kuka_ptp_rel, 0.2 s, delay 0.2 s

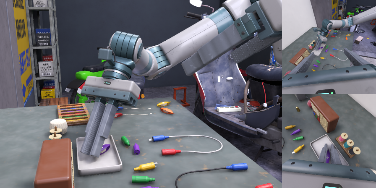R joints 57 19 -59 93 46 -74 -161, 732 9 26, 45 38 -81, 65 -76 1, 15. L joints 37 40 -7 125 -87 88 -13, 535 174 235, 25 -80 -55, -94 -33 4, 128. Torso joints 650. Camera 841 604 307, -35 -90 -25, -93 36 0

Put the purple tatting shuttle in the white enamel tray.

R: PTP_REL {A1 0.74, A2 0.08, A3 0.23, A4 0.54, A5 0.59, A6 -0.95, A7 0.31}
R: GRIP(16.4)
